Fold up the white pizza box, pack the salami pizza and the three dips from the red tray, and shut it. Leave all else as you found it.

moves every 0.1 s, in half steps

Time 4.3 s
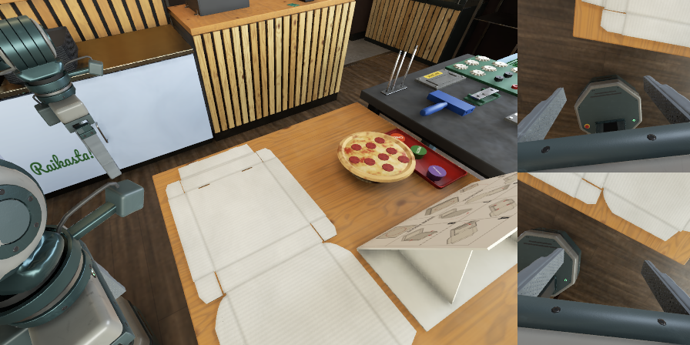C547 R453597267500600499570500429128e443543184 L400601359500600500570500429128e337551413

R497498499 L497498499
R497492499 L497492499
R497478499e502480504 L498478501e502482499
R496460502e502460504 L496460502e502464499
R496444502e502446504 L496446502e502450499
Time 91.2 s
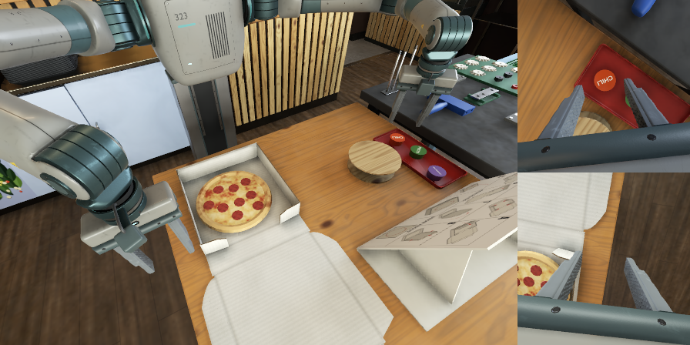C547 R449618303506600503411506456070e372528340 L609623413504599513594501465066e609553489

hold
L500540500
L500578500501500497500
L500598500
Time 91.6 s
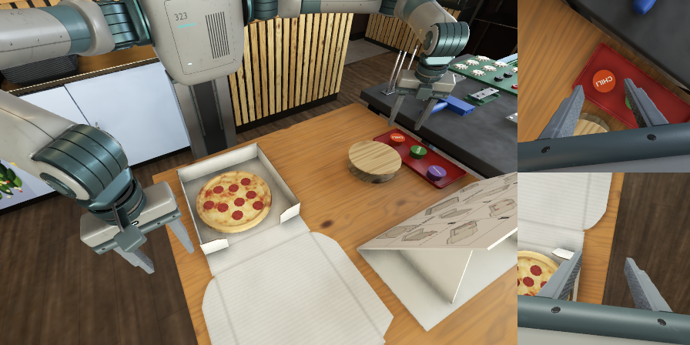C547 R449618303506600503411506456070e372528340 L609629413505599513594500465066e609555489

L500588500
L498560501
L499536503
hold
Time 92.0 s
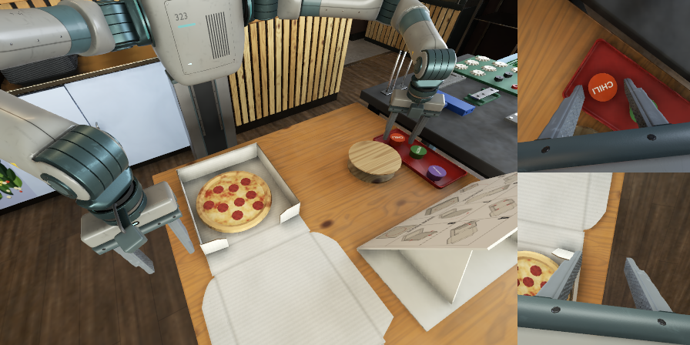C547 R449618303506600503411506455070e372528340 L609641412505599514594500465066e608560488

hold
hold
L498498501498500501474
hold
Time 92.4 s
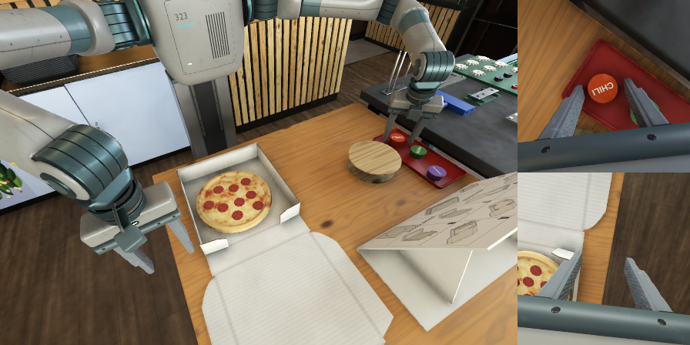C547 R449618303506600503411506456070e372528340 L609642412505599513594500465066e608560488

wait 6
L496498502
hold
hold
hold
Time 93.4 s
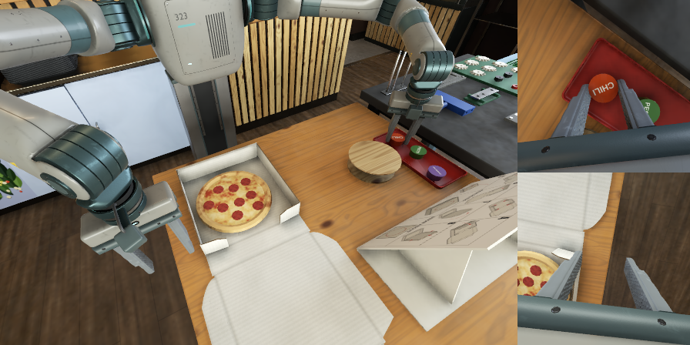C547 R449618303506600503411506456070e372528340 L609642413505599513594500465044e608560488

L497452499
L491410499
L463392494e502460488
L429410491e499466478
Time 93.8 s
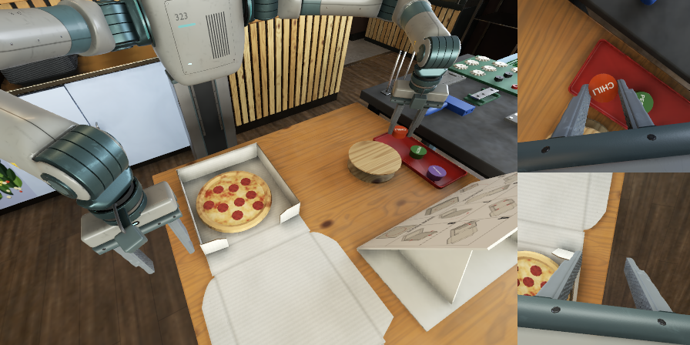C547 R449618303506600503411506455070e372528340 L607631412505599512594500465044e608557489

L395442484502500499500e497480462
L377472481e494490446
L367490479
L363498480
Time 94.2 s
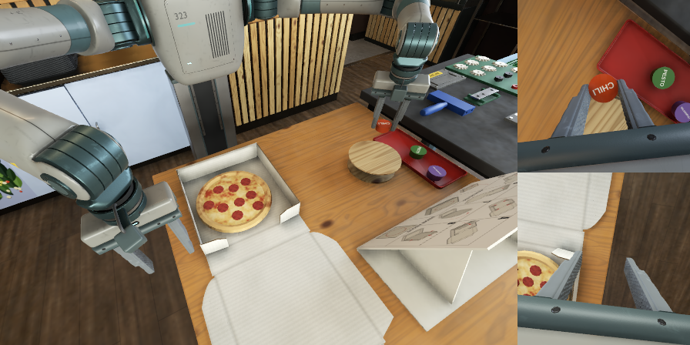C547 R449618303506600503411506456070e372528340 L589625409506599513594499465044e608554482

L362496478
L361498481
L361500479
L362500478
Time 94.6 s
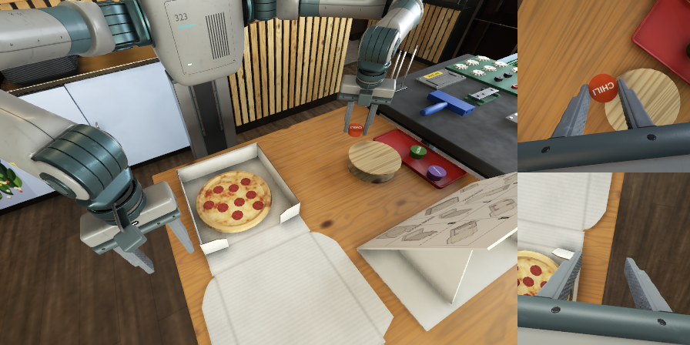C547 R449618303506600503411506456070e372528340 L566624405506599513594499465044e605555469

L362500478
L362498478e460504395
L363498480
L363498480
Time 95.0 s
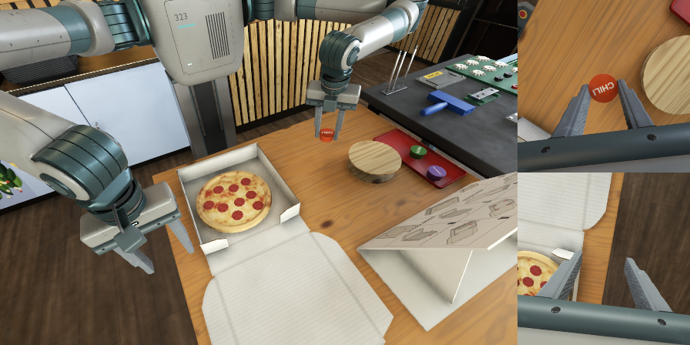C547 R449618303506600503411506456070e372528340 L543624401506599513594499465044e599556452

L363500480
L362500478
L364498478
L364498478
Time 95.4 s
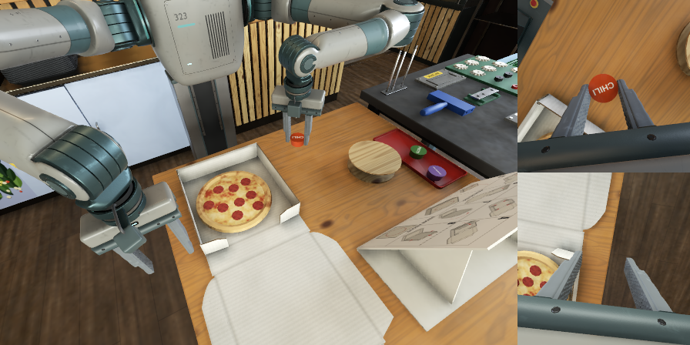C547 R449618303506600503411506456070e372528340 L520625397506599513594499465044e588558433

L365498479
L363500480e404506402
L363500480e396502405
L370500482
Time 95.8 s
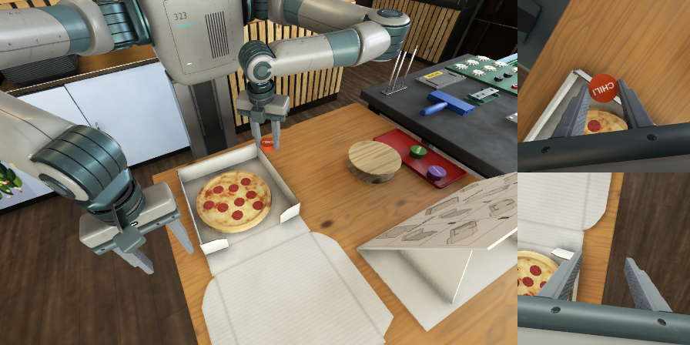C547 R449618303506600503411506456070e372528340 L497625393506599513594499465044e571559416

L408498487
hold
hold
hold
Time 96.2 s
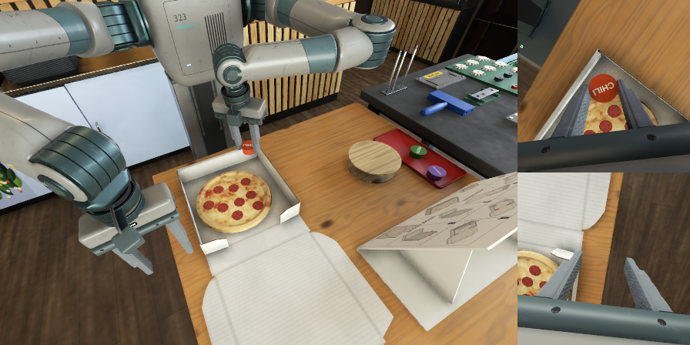C547 R449618303506600503411507456070e372528340 L485625391506599513594499465044e562559409

hold
hold
hold
hold
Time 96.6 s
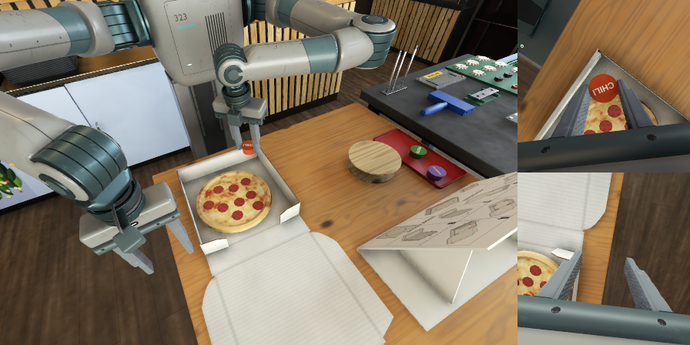C547 R449618303506600503411507456070e372528340 L485625391505599513594500465044e562559409

L502500504
hold
hold
hold
L503534507
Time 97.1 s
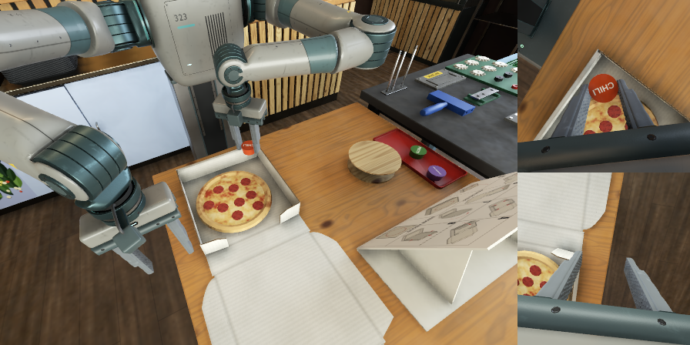C547 R449618303506600503411507456070e372528340 L485625391505599513594500465044e562559409

L505568511
L505586511
L505580507
L502558504
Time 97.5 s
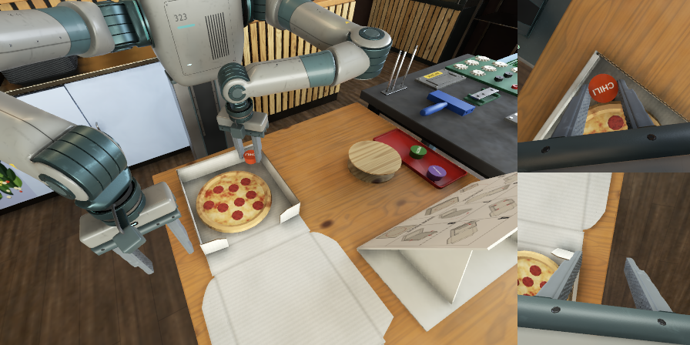C547 R449618303506600503411507456070e372528340 L486635392505599513594500465044e563567410

L501536502500500500510
L501518502500500500506
hold
hold
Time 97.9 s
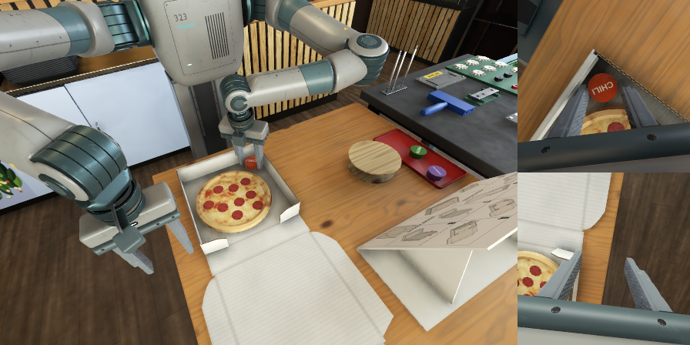C547 R449618303506600503411507456070e372528340 L486642392505599514594500465050e562570411

hold
hold
L499452503
L503408501
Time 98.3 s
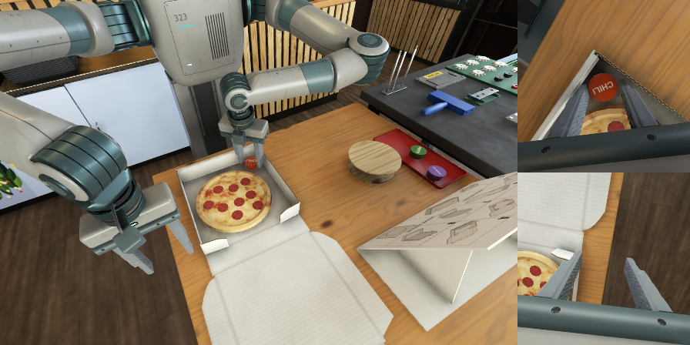C547 R449618303506600503411507456070e372528340 L486641392505599514594500465050e562570411

L517382499500506500500
L540390498500512500503
L578426495500526500500
L611462490500536500500
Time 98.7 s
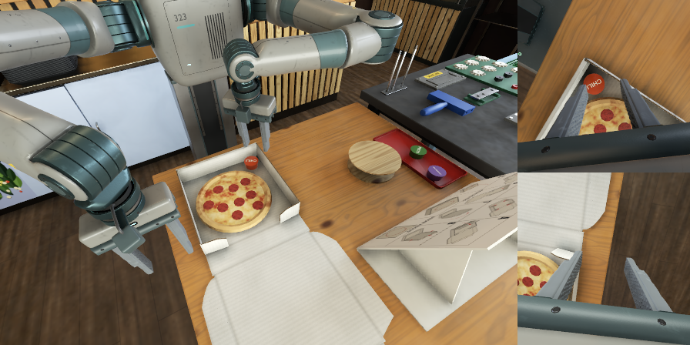C547 R449618303506600503411507455070e372528340 L494622391506599512590500457053e567558412

L633486486500544500500
L640496486500546500500
L642498485500546500500
L642500485501546497503e568490578
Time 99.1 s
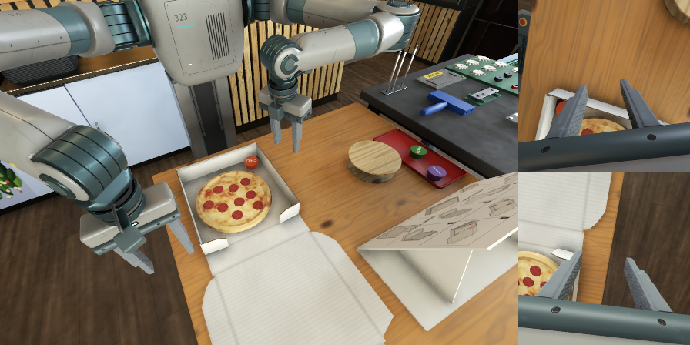C547 R449618303506600503411507456070e372528340 L517622388508599511576500435053e581556425

L642500485499548498500e565488581
L642500485499548498500e557490578
L642500485500548500500e553492578
L641500483500548500503e547490574
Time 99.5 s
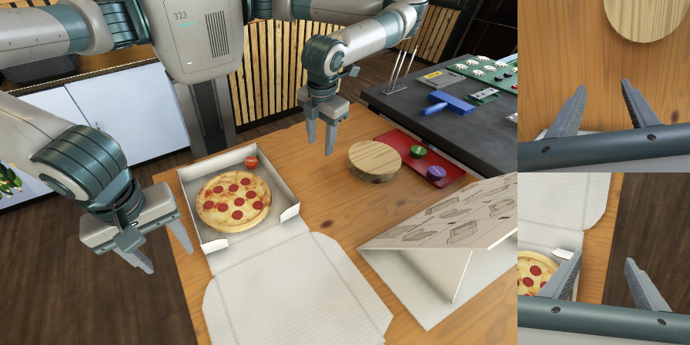C547 R449618303506600503411507456070e372528340 L541622385511599508555501416059e592554439

L643500483499548498500
L643500483499548498500
L641498483499546498500
L641498483499546498500
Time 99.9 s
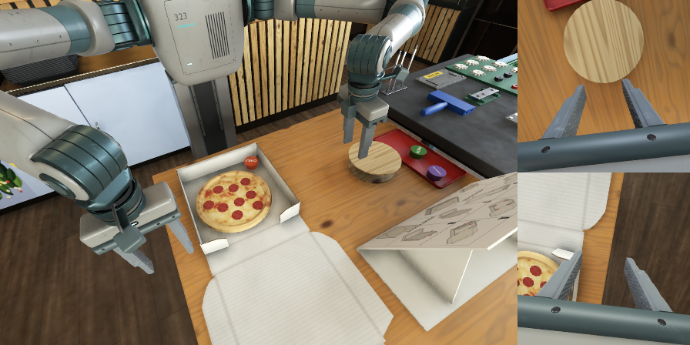C547 R449618303506600503411507456070e372528340 L562622382513599505533500406059e598553451

L641500483499548498500
L642500485499548498504
L639500484500548500500
L639498484499548498500
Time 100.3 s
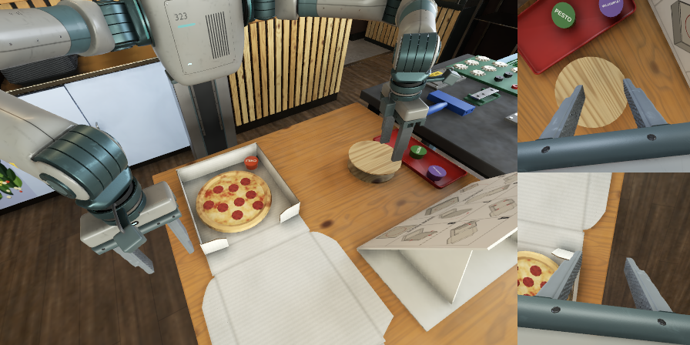C547 R449618303506600503411506456070e372528340 L588622379513599501503501400063e602552459

L640498481497548499500
L641498483497548499500
L639500484499546498500
L630500484499544498503
